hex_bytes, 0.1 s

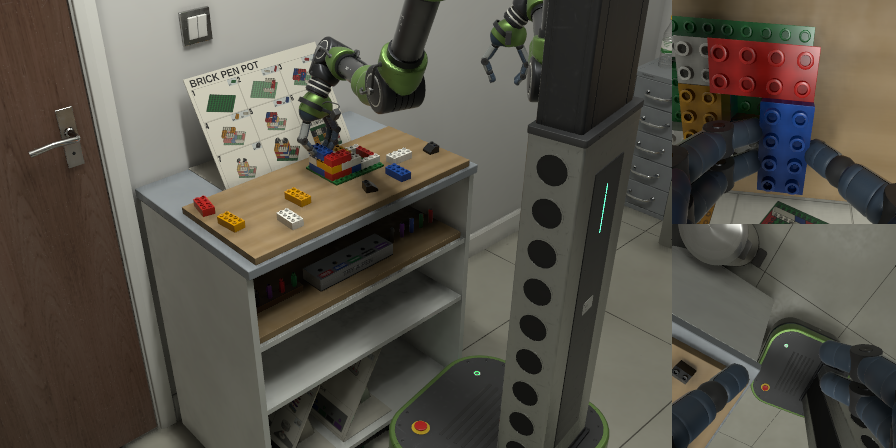R 419 726 1936, 0 100 0, 98 0 -20, 46, tips 0 -32 145, 12 31 147, -12 31 147. L -69 839 1779, 6 100 4, -79 7 -62, 25, tips 0 21 144, 12 -21 146, -12 -21 147. Base. Camera 930, -2 51 86, 100 3 0

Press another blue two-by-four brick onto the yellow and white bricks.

800800800800800800A258008008008008008008008008008068067FF800800800EBE800800800800800800800800800800800800
